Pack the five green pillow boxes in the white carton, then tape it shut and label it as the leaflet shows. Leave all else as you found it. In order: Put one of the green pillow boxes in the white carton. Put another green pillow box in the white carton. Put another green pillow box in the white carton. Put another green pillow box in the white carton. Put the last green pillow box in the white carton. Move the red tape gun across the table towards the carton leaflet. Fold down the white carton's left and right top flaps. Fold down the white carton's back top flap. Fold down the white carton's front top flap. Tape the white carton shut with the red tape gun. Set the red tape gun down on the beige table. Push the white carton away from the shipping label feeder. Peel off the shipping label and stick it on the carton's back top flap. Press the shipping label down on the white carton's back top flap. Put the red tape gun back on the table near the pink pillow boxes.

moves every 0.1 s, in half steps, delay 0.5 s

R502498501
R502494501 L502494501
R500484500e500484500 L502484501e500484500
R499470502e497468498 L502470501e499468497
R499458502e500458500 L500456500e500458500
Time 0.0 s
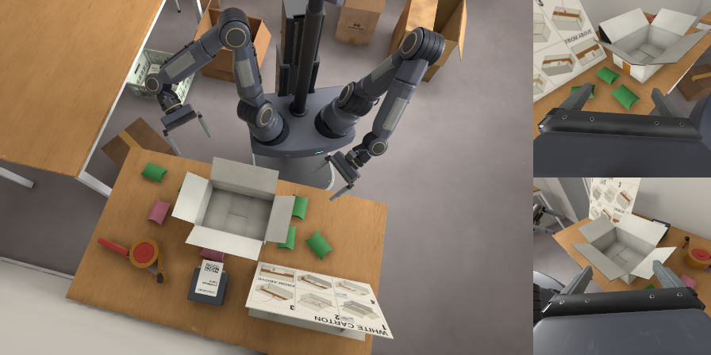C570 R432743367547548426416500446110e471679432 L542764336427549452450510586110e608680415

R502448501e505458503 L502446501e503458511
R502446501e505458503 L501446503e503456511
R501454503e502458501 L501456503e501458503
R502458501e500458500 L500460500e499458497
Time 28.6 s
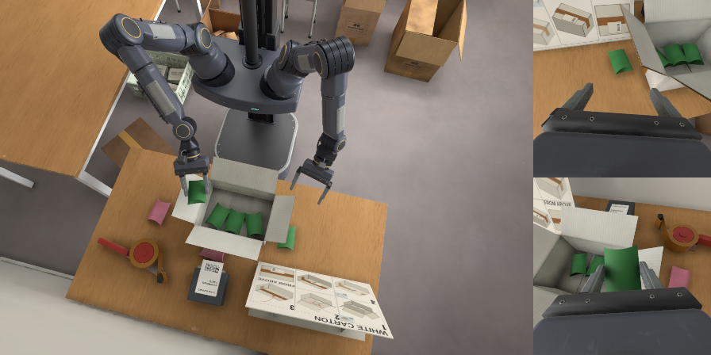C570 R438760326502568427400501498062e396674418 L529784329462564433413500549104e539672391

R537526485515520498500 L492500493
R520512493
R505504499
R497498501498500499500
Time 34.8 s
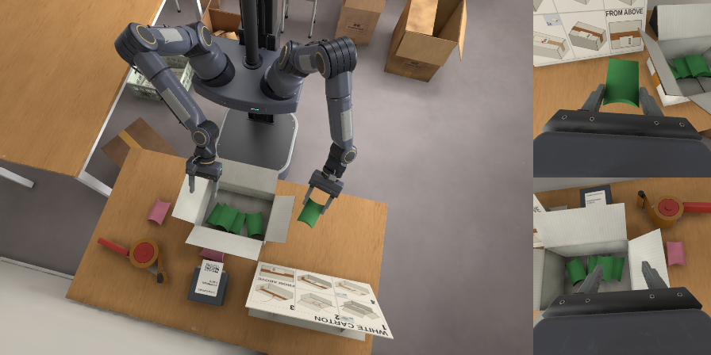C570 R434758331487578439402501522070e398672419 L535767318462565434413500549062e541665399

R411498563495486501500 L405450499508490498500
R411498563493486500500 L396472498509486496500
R412498562493488500500 L393492499511486497500
R415500561496488500500 L393506499512484496500
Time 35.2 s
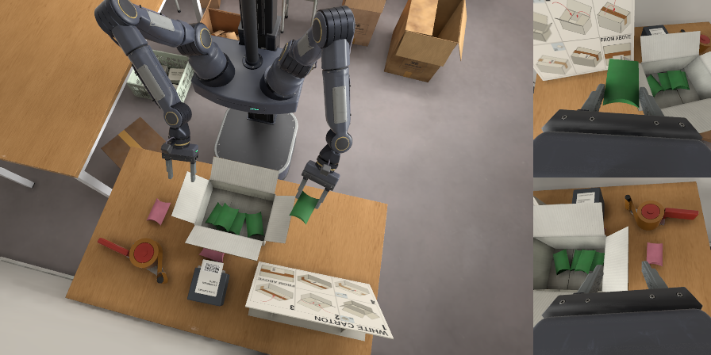C570 R415756344493575435401501512070e387664437 L524747318463565434412500548062e538655414

R414498563495486501500 L398526499514482497500
R412498562493486500500e489496557 L404544501514482497500
R415500561493486500500e491498546 L420568501515482495500
R421498558495488501500e497498533 L435584503515482495500
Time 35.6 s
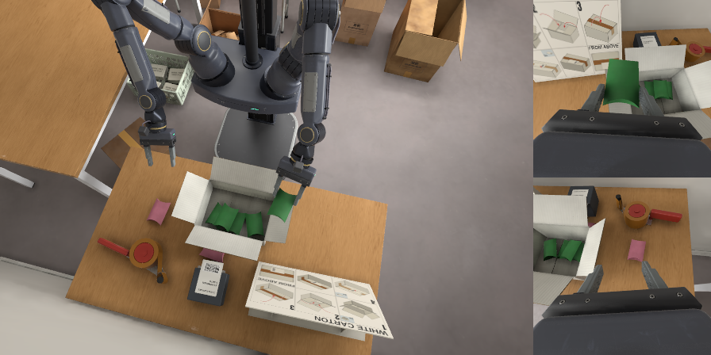C570 R396755357499572431400501502070e383660454 L503740317470570435409499541062e524652418

R436498548496490500500e499498521 L447594503514482497500
R455498536497492501500 L459592503511484497500
R476498521 L468578502511486497500
L478556501508490498500
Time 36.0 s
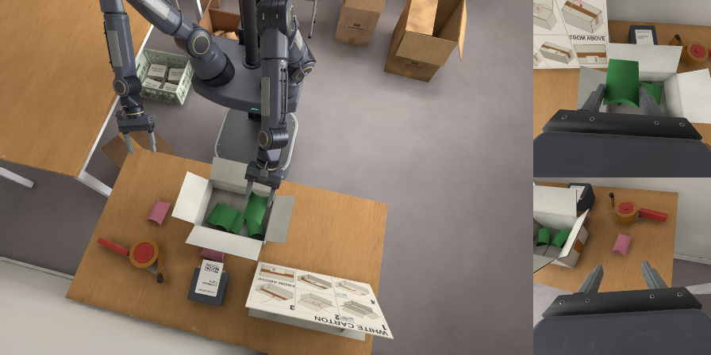C570 R378755370506569428400501492070e382658466 L483749317482578440404499528062e494658416

R502498501 L489532503
hold
L502498501
hold
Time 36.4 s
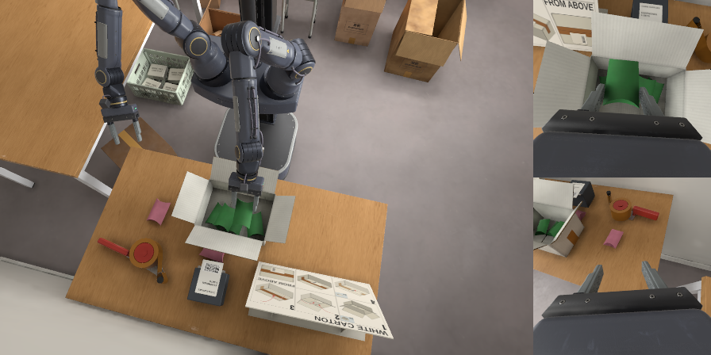C570 R367755378510567427401500486070e382658470 L473768317491584446401500516062e475672411

hold
hold
R504498500 L504498500
R505498499
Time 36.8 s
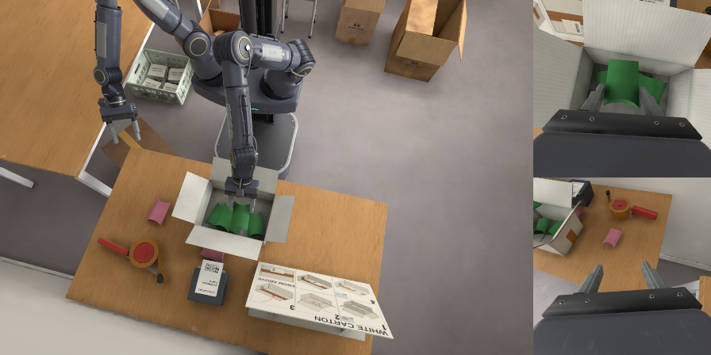C570 R367755378510567427401500486070e382658470 L471773317492585447401500514062e472676410

hold
hold
hold
L505520499500498500500
L508542495
